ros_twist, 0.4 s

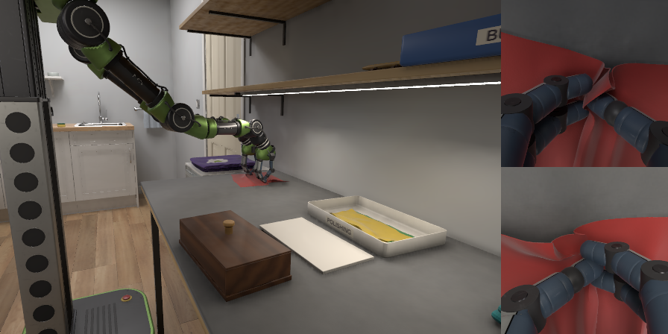R 750 -90 821, -1 0 -100, -100 4 1, 0, tips 0 6 142, 12 6 146, -12 10 144. L 759 86 816, -1 0 -100, 100 -4 -1, 0, tips 0 10 144, 12 -3 146, -12 -2 146. Base. Camera 109 -1274 1147, 42 88 -20, 90 -43 1

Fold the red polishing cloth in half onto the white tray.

right_twist: {linear: {x: -0.006, y: 0.000, z: 0.024}, angular: {x: 0.00, y: 0.00, z: 0.00}}
right_gripper: {position: 0.000}
right_thumb: {thumb_x: 0.000, thumb_y: -0.027, thumb_z: 0.014}
right_index: {index_x: 0.000, index_y: 0.019, index_z: 0.011}
right_middle: {middle_x: 0.000, middle_y: 0.012, middle_z: 0.004}
left_twist: {linear: {x: 0.000, y: 0.000, z: 0.000}, angular: {x: 0.00, y: 0.00, z: 0.00}}
left_gripper: {position: 0.000}
left_thumb: {thumb_x: 0.000, thumb_y: 0.000, thumb_z: 0.000}
left_index: {index_x: 0.000, index_y: 0.000, index_z: 0.000}
left_middle: {middle_x: 0.000, middle_y: 0.000, middle_z: 0.000}
cmd_vel: {linear: {x: 0.000, y: 0.000}, angular: {z: 0.000}}
